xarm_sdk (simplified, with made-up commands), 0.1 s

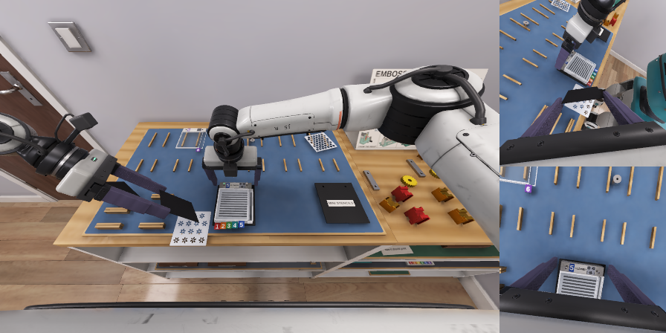R 463 47 898, 17 0 -98, -1 -100 0, 124. L 347 217 986, -1 -63 -77, -78 -48 40, 99. Base. Head 0 50. Camera 147 0 1352, 64 0 -77, 0 -100 0
right.set_servo_cartesian([463.3, 46.8, 897.7, -179.9, -10.1, -0.4])
right.set_gripper_position(826)
left.set_servo_cartesian([346.8, 217.4, 986.5, 152.4, -29.3, -43.9])
left.set_gripper_position(660)
base.move(0.0, 0.0, 0.0)
head.move(0.0, 50.1)

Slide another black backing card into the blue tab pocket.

right.set_servo_cartesian([463.3, 46.8, 901.2, -179.9, -10.0, -0.5])
left.set_gripper_position(627)
base.move(-0.1, 0.0, 0.0)
head.move(0.1, 50.0)
